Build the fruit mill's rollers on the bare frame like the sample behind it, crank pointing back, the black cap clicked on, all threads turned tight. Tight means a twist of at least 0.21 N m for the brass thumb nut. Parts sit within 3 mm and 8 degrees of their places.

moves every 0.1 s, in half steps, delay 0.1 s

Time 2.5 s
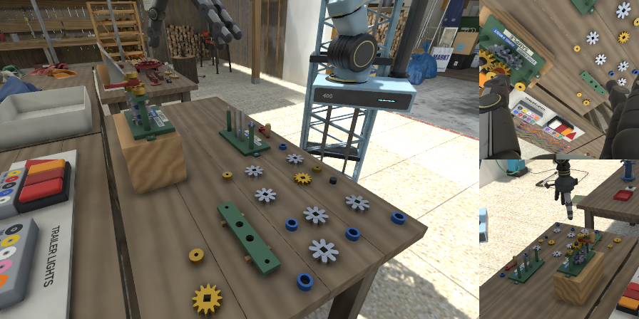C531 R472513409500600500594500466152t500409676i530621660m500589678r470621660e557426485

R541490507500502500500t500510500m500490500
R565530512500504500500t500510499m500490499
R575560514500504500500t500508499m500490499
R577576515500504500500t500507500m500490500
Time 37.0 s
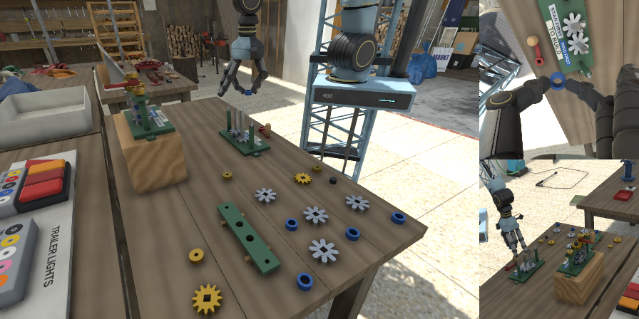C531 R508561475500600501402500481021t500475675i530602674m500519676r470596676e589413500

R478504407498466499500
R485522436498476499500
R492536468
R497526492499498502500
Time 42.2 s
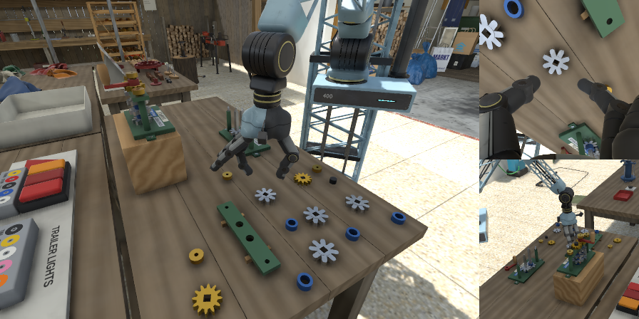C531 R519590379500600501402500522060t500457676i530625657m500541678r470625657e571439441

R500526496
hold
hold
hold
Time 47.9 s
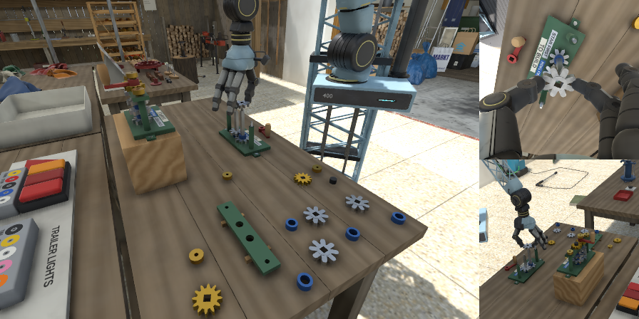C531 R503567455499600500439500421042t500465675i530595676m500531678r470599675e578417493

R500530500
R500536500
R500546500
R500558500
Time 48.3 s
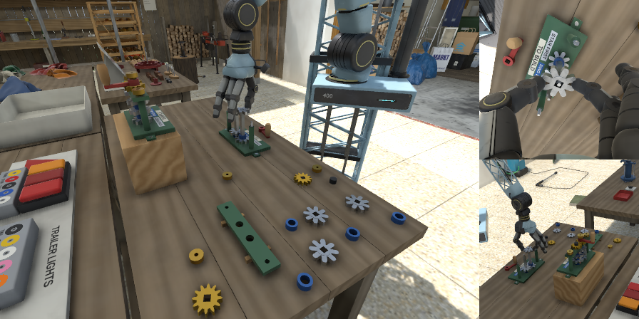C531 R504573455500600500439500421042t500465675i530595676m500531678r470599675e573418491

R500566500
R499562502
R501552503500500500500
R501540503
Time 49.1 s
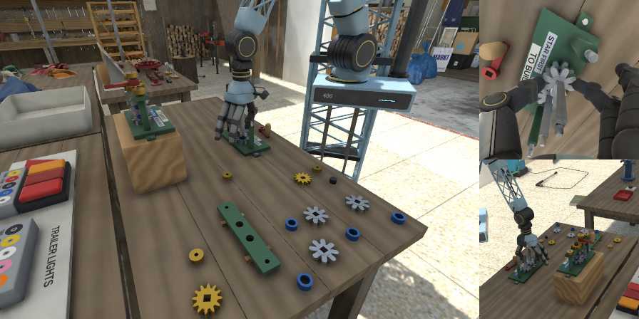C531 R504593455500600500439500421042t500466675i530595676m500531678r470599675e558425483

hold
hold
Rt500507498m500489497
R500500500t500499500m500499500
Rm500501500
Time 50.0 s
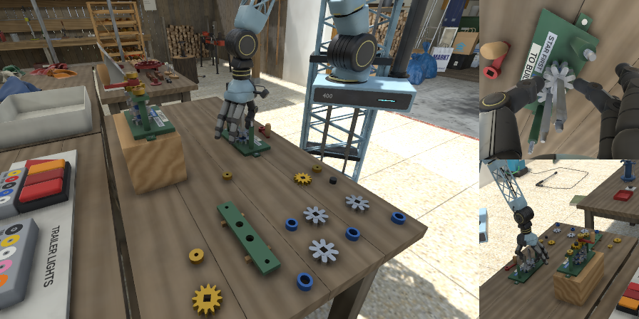C531 R504590455500600500439500421046t500464676i530595676m500533678r470599675e560425484

R540476426500494500500t500495500i500516492m500506500r500514491
R549494406500492500500i500517491r500516490e519500473
R553500403500492500500t500497500i500516490r500516489
R555502402501492498500i500513491r500513490
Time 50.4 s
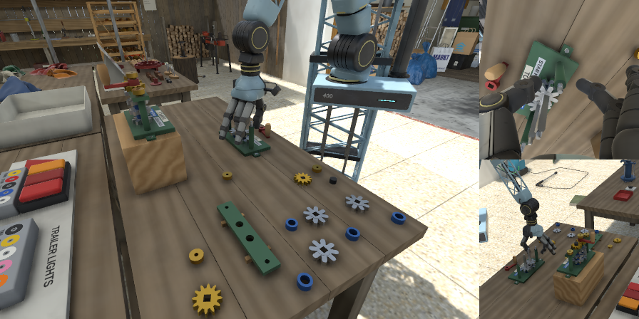C531 R512586440499600500442500418056t500460675i530610669m500539678r470612667e566422481

R556502400500492500500i500512491m500501500r500510492
R553504401498492499500i500509493
R553504403498492499500
R553504401498492499500
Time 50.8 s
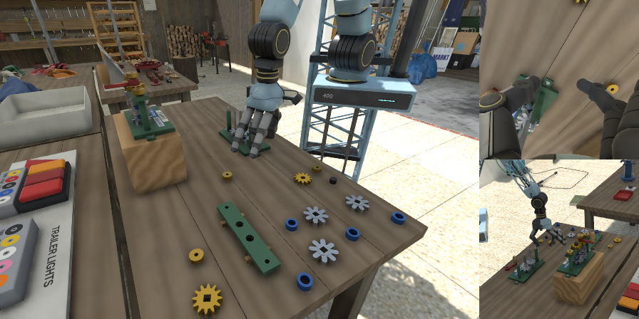C531 R523586420500600500447500415058t500459675i530623659m500539678r470624658e569424472

R554502399500492500500r500501499
R555502402500492500500
R553502401498492499500
R553502401498492499500
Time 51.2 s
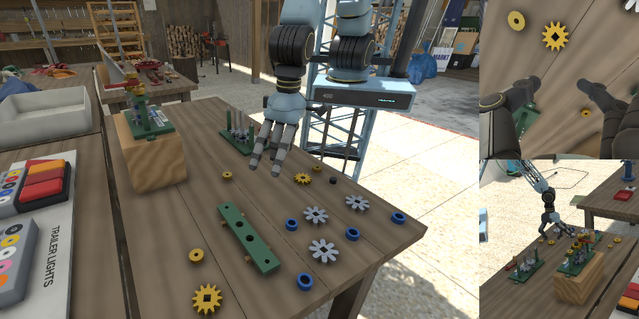C531 R535587399500600501452500412058t500458675i530624657m500539678r470625657e572427462

R555504402498494499500
R553504401498492499500
R555502402498492499500
R553502401500492500500
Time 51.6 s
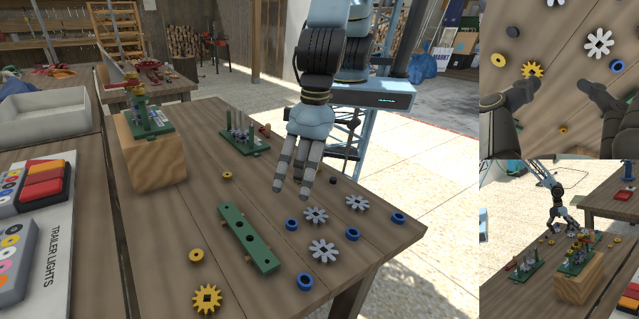C531 R546587379500600500457500410058t500458675i530624657m500539678r470625657e574431451

R553502401499492502500
R553504401497492501500
R553504403498492499500
R550512408498494499500
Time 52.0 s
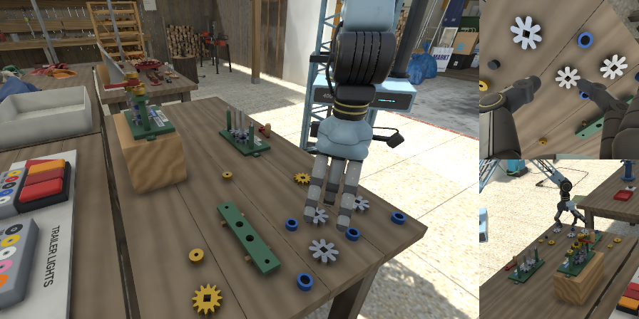C531 R557588358500600500462500408058t500458675i530624657m500539678r470625657e578437440

R546524418500494500500
R532534444
R514540473
R501528494
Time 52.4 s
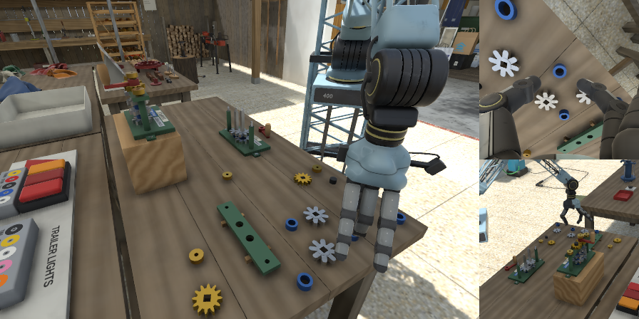C531 R565593344500600501465501406058t500458675i530624657m500540678r470625657e581445428

hold
hold
R500498500498498499500
R500500500
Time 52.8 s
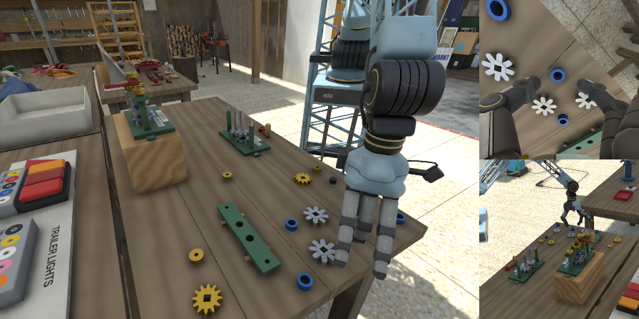C531 R565596343500600500465500406058t500458675i530624657m500540678r470625657e580447426

hold
R501502503t500501500m500498500
R499512502t500504500m500495500
R498524504
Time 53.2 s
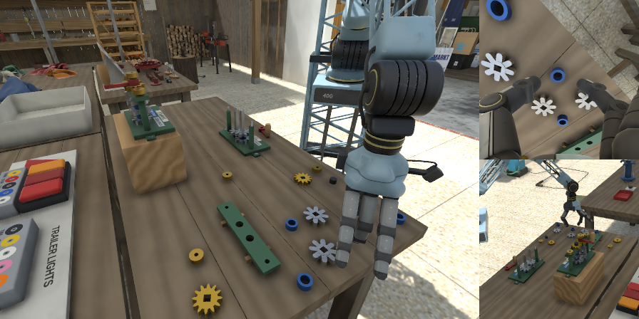C531 R566596344500600500466500406057t500459675i530624657m500539678r470625657e580447426

R498528504t500504500m500495500
R499528502t500504500m500495500
R500524500t500504500
R500522500t500500501m500499500
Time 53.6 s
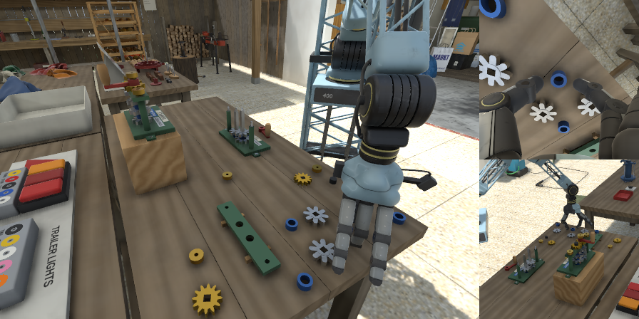C531 R565602344500600500466500406046t500463676i530624657m500532678r470625657e579450424

Rt500504500i500499501m500494499r500498502
Rt500509498i500495504m500486497r500493506
R500506500t500514497i500493506m500480494r500493506
Rt500501500i500502498m500505501r500502498
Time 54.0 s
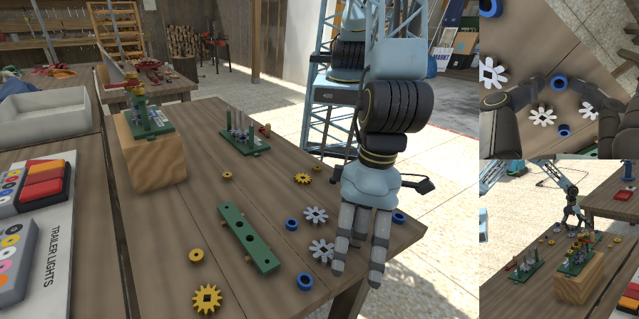C531 R565604344500600500466500406031t500468675i530621660m500523676r470621660e579451423

Rm500512503
Rt500495502m500514504
Rt500497502m500503502
Rt500502501m500497501
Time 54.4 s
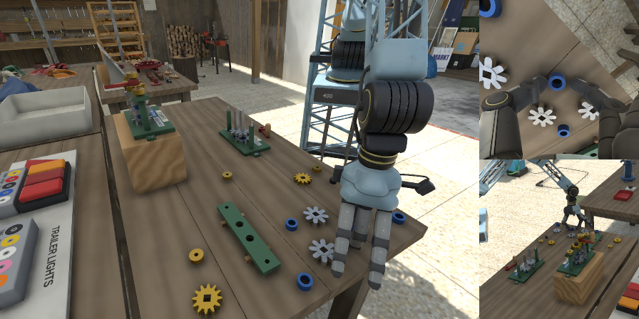C531 R565604344500600500466500406035t500469675i530624657m500528677r470624657e579451423

Rt500504501
Rm500495500
Rt500505500m500495500
Rt500506500m500495500
Rm500495500
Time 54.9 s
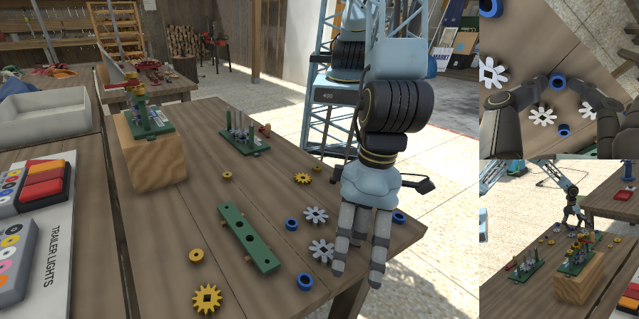C531 R565603344500600501466501406029t500471676i530625657m500523678r470624657e579451423

Rt500506500m500495500
Rt500503499m500498499
Rt500508497i500496503m500490496r500496503
Rt500513495i500493506m500482493r500493506
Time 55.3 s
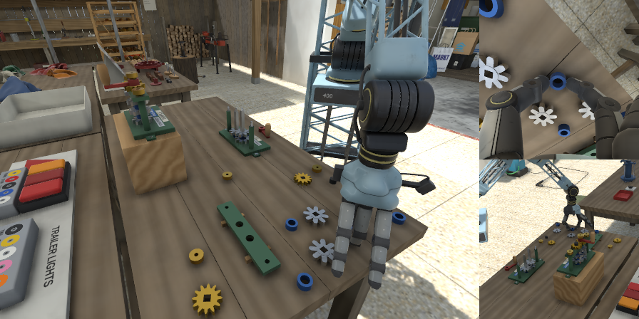C531 R565603344501600501466501406025t500472677i530625657m500521678r470624657e579451423

Rt500516494i500493506m500479491r500492506
R500504500t500515495i500492506m500480492r500492506
R500488500i500492506r500492506
R499466502i500492506r500492505
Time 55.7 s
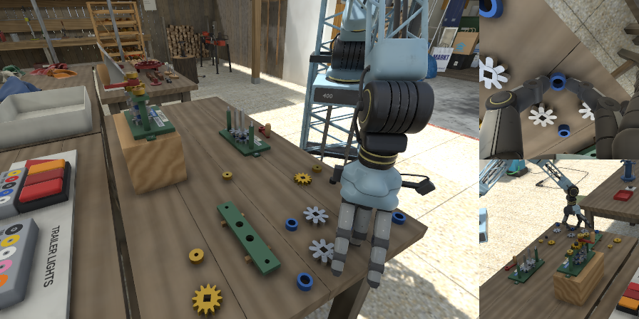C531 R565604344501600501466501406021t500474675i530617663m500519677r470616664e579451423

R488446521499504502500i500492505r500492505
R472438547499508502500i500492505r500492505
R459446571500512500500i500492505r500492505
R452458586500514500500i500492505r500492504
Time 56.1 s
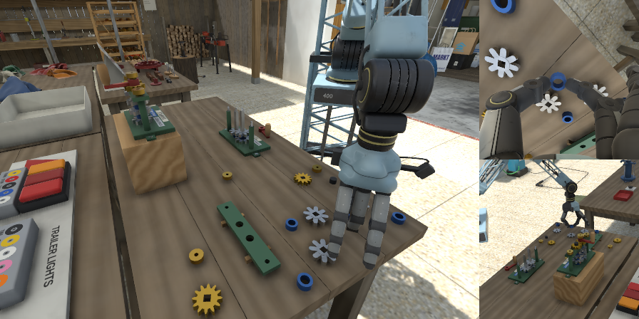C531 R563595348499600500463500407021t500475675i530607670m500519677r470606670e580444430

R450468592500514500500i500493503r500491504
R449472593501514498500
R446472594501514498500
R446472594503514499500i500497501r500498501
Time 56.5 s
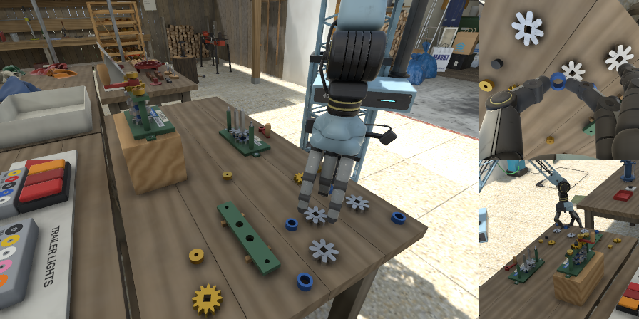C531 R553587367500600499454499411021t500475675i530598675m500519677r470596675e578435444

R449470593502514501500
R449470593502514501500
R449470593502514501500
R449470593503516499500
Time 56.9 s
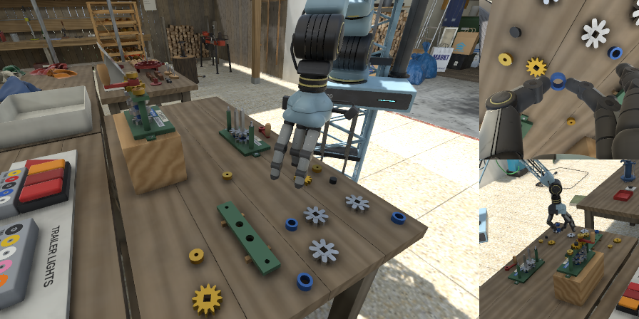C531 R542581386500600499445499416021t500475675i530595676m500519677r470595676e578427457

R447472593501516498500
R447472593500514500500
R449470593502514501500
R449470593502514501500
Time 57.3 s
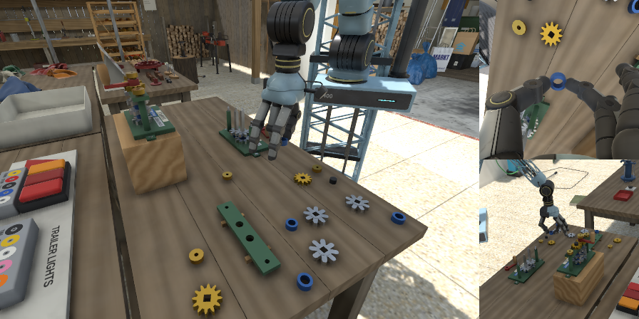C531 R531575405500600499437499423021t500475675i530595676m500519677r470594676e579422470

R447470593502514501500
R447472593503514499500
R449470593503514499500
R449470593500514500500
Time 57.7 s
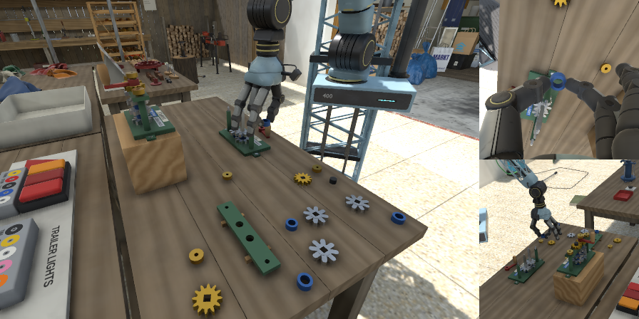C531 R520569424500600499429500429021t500475675i530595676m500519677r470594676e581418481

R448472595500514500500
R449472593502516501500
R447472593502516501500
R447472593502514501500
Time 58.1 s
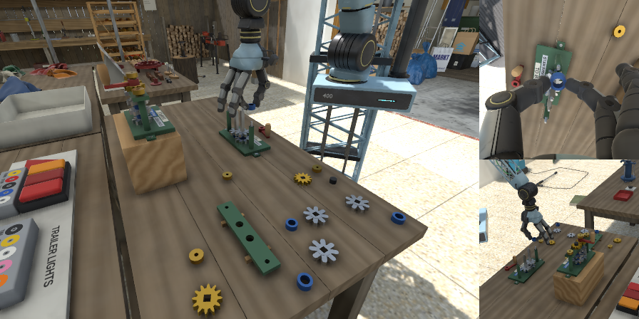C531 R509563444500600499422500437021t500475675i530595676m500519677r470594676e583416489

R452492588502512501500
R457524577502512501500
R470544552
R486548527503504499500e459512493
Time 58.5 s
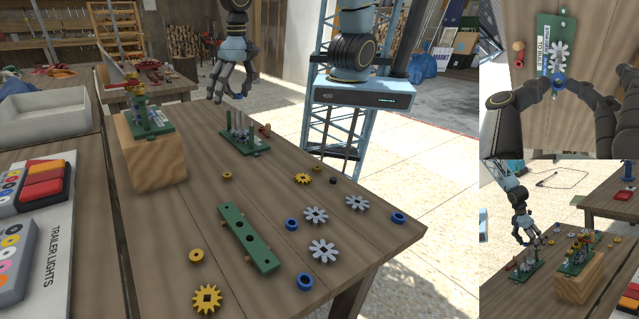C531 R499561462500600499416499445021t500475675i530595676m500519677r470594676e581416493

R497534507
hold
R501502498499500502500
hold
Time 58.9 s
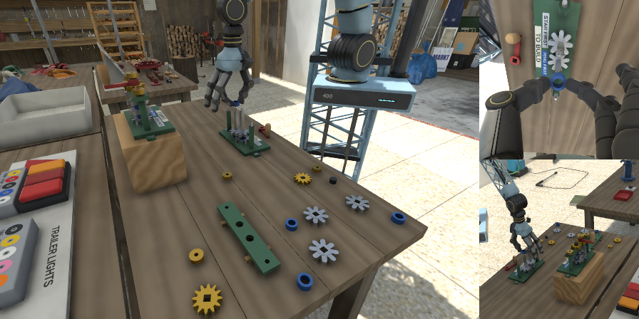C531 R497569465501600500415501447021t500475675i530595676m500519677r470594676e575418492

hold
R500506500
R501512503
R501522503
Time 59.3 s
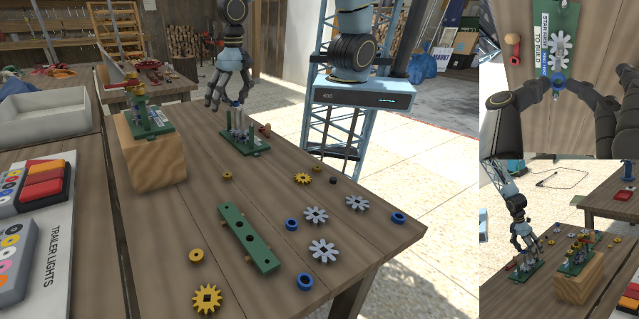C531 R497569465500600500415500447021t500475675i530595676m500519677r470594676e575418492

R499528502
R500534500
R500538500
R500550500
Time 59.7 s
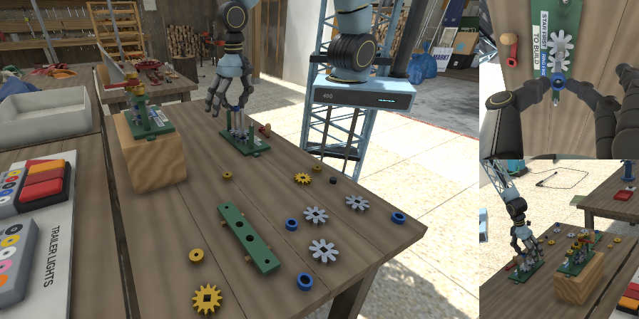C531 R497574466500600500415500447021t500475675i530595676m500519677r470594676e571419490

R500562500
R500566500m500479491
R500558500499500502500
R500542500
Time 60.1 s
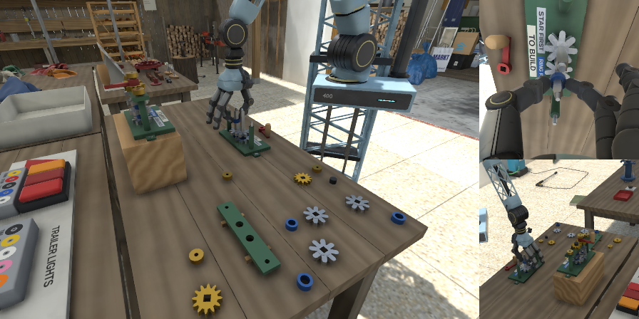C531 R497586465500600500415500447021t500475675i530595676m500519677r470594676e562423486

R502528501
R502514501
hold
R500500500
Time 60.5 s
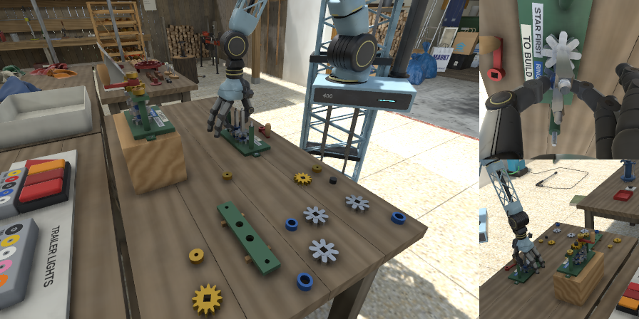C531 R497593466500600500415499447021t500475675i530595676m500519677r470594676e557426484

hold
Rt500510497m500484494
R500500500t500503499m500494498
Rt500499500m500501500
hold
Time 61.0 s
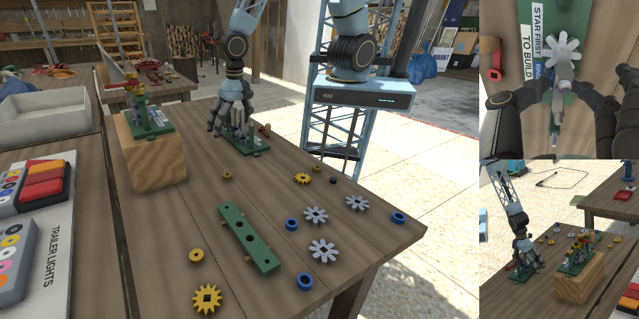C531 R497593466499600500415499447023t500474675i530595676m500520678r470594676e557426484

R500496500t500499500
R500476500m500501500
R501452498t500497500i500502499m500503500r500502499
R509426491500498500500t500492500i500511495m500509500r500511495
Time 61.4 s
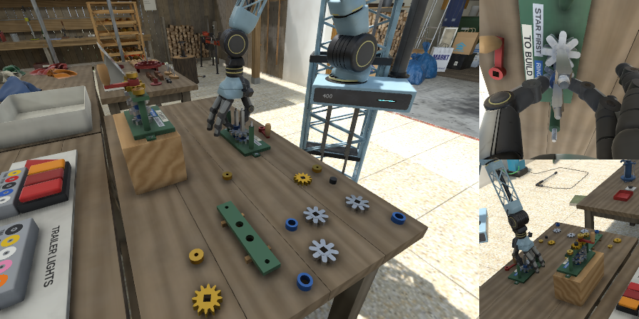C531 R497590465499600500415499447026t500472676i530595676m500522678r470594676e558425484

R517410481500496500500t500489500i500520489m500512500r500516491
R533416460500492500500t500488500i500520488m500513500r500520488
R549434439501488498500t500488500i500516489m500512500r500518488
R561468422501484498500t500493500i500510492r500513490
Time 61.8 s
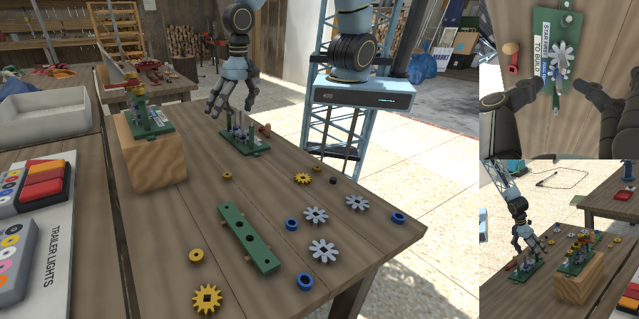C531 R502573460499600499418499443050t500461676i530615665m500535678r470613666e573419489

R566492416501482498500t500497500i500506494r500508494
R569510415501482498500i500503497
R569516415500482500500i500503497
R570520413500482500500i500503497
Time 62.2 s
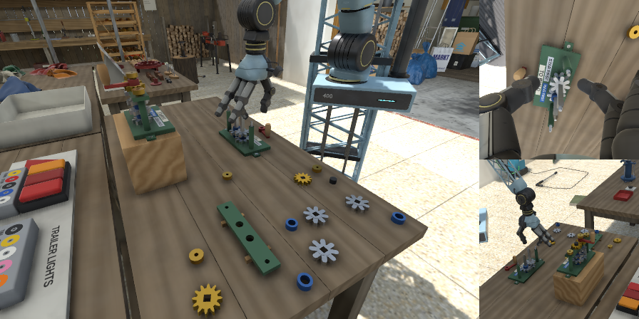C531 R516572443499600500425500434060t500457676i530620661m500540678r470625657e581417487

R570518413498482499500i500503497
R570520413498482499500i500503497
R570520418498482499500i500506494r500500499
R571520416498482499500i500507494
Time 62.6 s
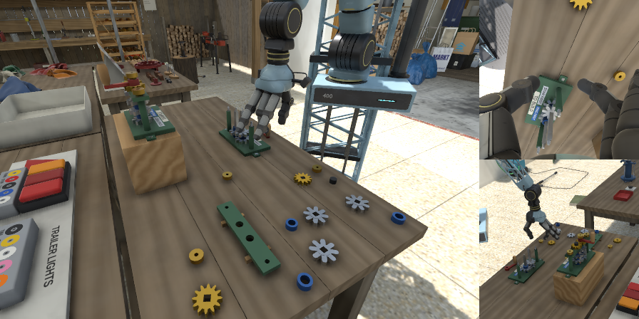C531 R531576425499600500435500424061t500457676i530618663m500541678r470624657e582418481

R569518415499482497500r500502498
R569518415499482497500i500505496r500503497
R569518415500482500500i500503497r500503497
R569518415500482500500i500501499r500505496
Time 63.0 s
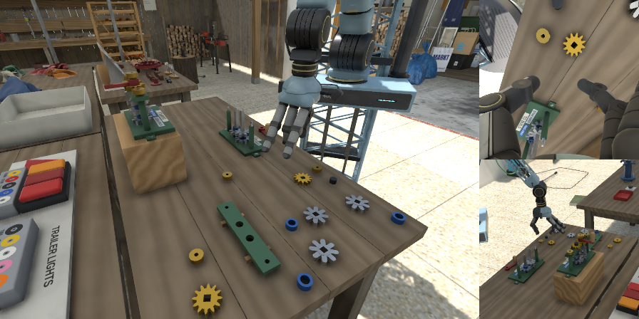C531 R545580408500600500445500416061t500457676i530624658m500541678r470621660e583420471

R569518415498482499500r500503497
R569520415498482499500r500505496
R569518415498482499500r500504496
R570518413498482499500
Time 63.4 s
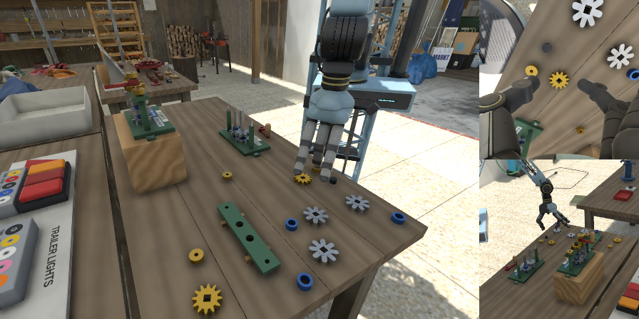C531 R560584390500600501456500410061t500457676i530625657m500541678r470622660e584424460

R568520417498482499500
R564528421498484499500r500504496
R557538431498486499500
R537544453498490499500
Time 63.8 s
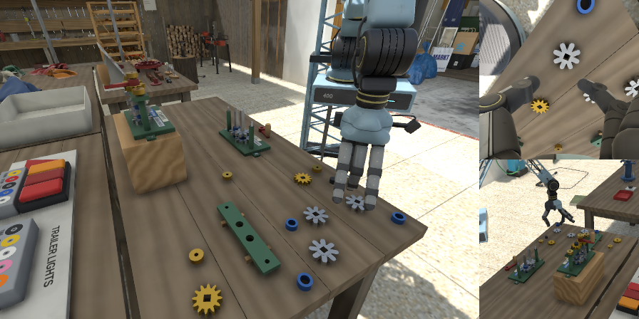C531 R574589373500600500468500405061t500457676i530625657m500541678r470622660e586430448

R517542477
R504528495
hold
hold
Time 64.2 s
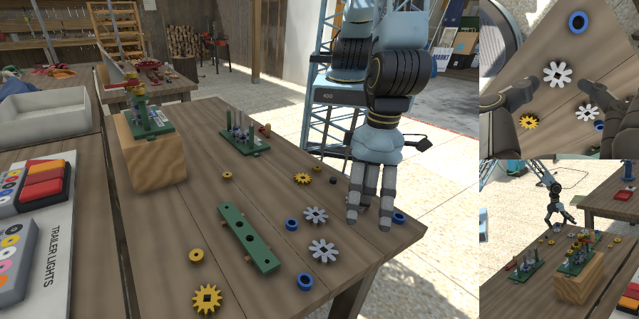C531 R577596368500600500471500404061t500457676i530625657m500541678r470622660e587435439

R500498500500500500500
R500500500
R500502500
R499512502
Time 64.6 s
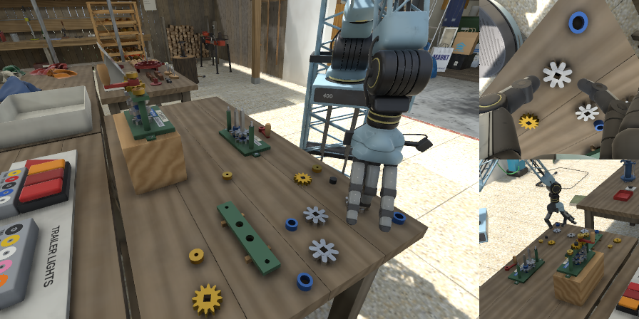C531 R578596369500600500471500404061t500457676i530625657m500541678r470622660e587435439

R500524504
R500530504
R499528502
R500524500
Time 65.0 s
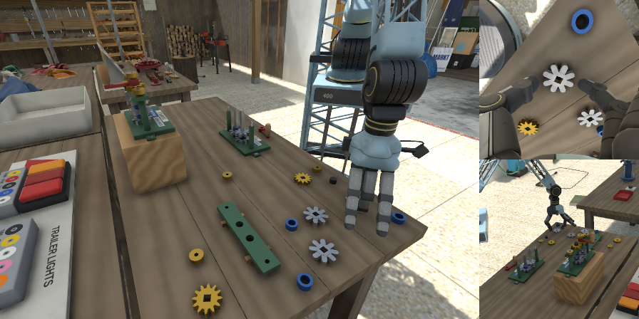C531 R578601369500600500471500404061t500457676i530625657m500541678r470622660e586437437

R499520502
R499512502
hold
hold
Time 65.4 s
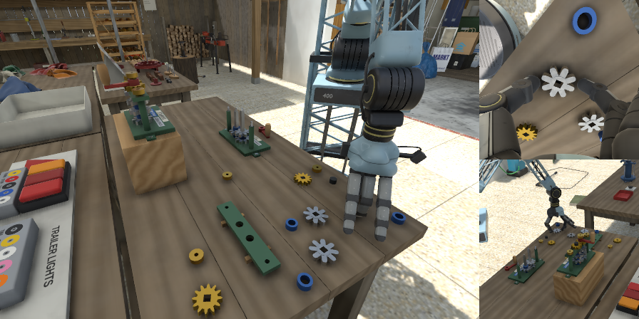C531 R578604369500600500471500404060t500457676i530625657m500541677r470622660e585439434

Rt500503501m500497501r500503497
Rt500505500m500496500
hold
Rt500505500m500495500
Rt500505500
Rt500505500m500496501
Rt500505500m500496500
Rt500505500m500495500
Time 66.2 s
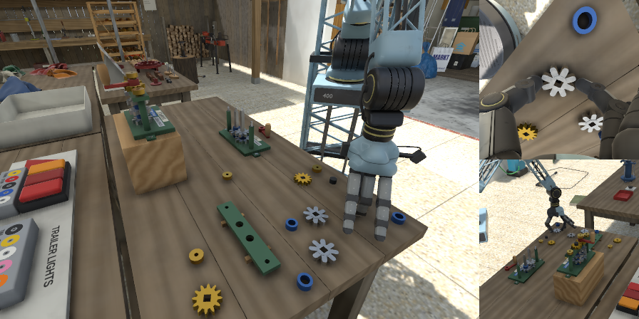C531 R578603369500600500471500404052t500461676i530625657m500537678r470621660e585439434

Rt500505500
R500506500t500505500m500495500
Rt500506500
Rt500501500m500500501
